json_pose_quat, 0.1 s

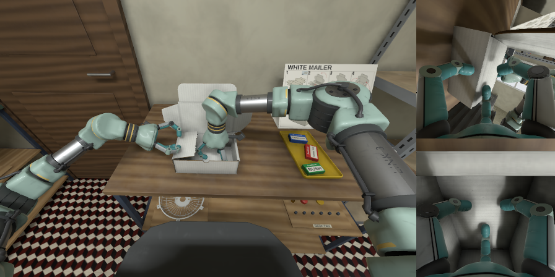R 512 -21 8, 0 1 -100, -86 51 1, 56, tips 0 -35 137, 32 18 137, -32 18 137. L 521 115 80, 21 -86 -47, 69 -21 69, 45, tips 0 30 133, 26 -15 133, -27 -14 132. Base. Head 1 42. Camera 105 2 474, 75 1 -66, 1 -100 0
{"right": {"position": [0.512, -0.021, 0.008], "rotation": [0.000, -0.494, 0.869, 0.003], "gripper": 0.056, "thumb": [0.000, -0.035, 0.137], "index": [0.032, 0.018, 0.137], "middle": [-0.032, 0.018, 0.137]}, "left": {"position": [0.521, 0.115, 0.080], "rotation": [0.503, 0.769, 0.379, -0.110], "gripper": 0.045, "thumb": [0.000, 0.030, 0.133], "index": [0.026, -0.015, 0.133], "middle": [-0.027, -0.014, 0.132]}, "base": [0.000, 0.000, 0.000], "head": [0.011, 0.726]}

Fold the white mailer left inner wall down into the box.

{"right": {"position": [0.512, -0.022, -0.010], "rotation": [-0.001, -0.496, 0.869, 0.001], "gripper": 0.065, "thumb": [0.000, -0.036, 0.138], "index": [0.032, 0.018, 0.141], "middle": [-0.041, 0.024, 0.141]}, "left": {"position": [0.521, 0.116, 0.067], "rotation": [0.520, 0.762, 0.365, -0.121], "gripper": 0.046, "thumb": [0.000, 0.030, 0.132], "index": [0.026, -0.015, 0.132], "middle": [-0.027, -0.020, 0.133]}}
